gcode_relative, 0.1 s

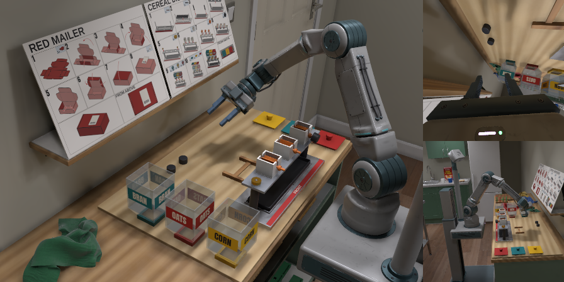R 608 -23 210, 33 75 -56, -92 14 -36, 50. Base. Camera -115 1111 967, 46 -71 -54, -82 -57 4

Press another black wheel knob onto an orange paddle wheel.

G91 G1 X12.4 Y6.4 Z-18.4 A0.3 B2.9 C0.3 S50.3
